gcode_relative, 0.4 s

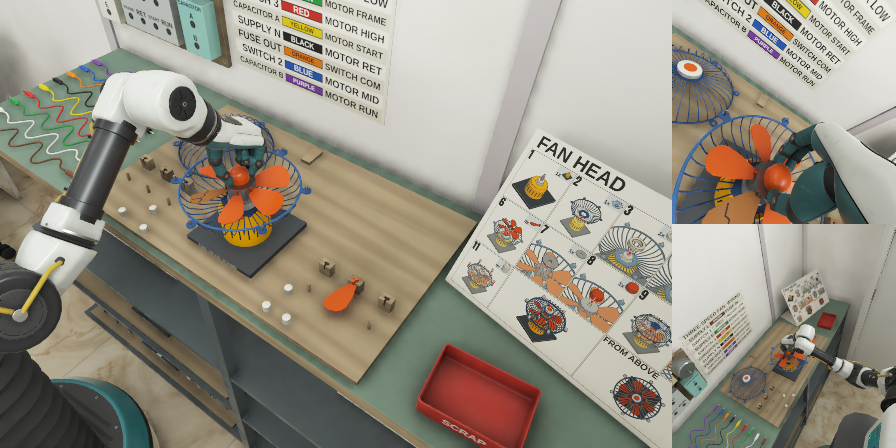R 499 -385 164, 0 -1 -100, 98 -20 0, 27, tips 15 26 124, 24 68 125, 6 67 125, -10 41 57, -21 40 52. Base. Camera 18 -861 731, 60 35 -72, 52 -85 1

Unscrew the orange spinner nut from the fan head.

G91 G1 X-0.1 Y0.0 Z-0.1 A0.0 B0.2 C43.2 S11.9
M100 (index) -0.4 -1.1 -0.2
M100 (ring) 0.4 0.7 -1.0
M100 (little) -0.6 1.3 -1.6
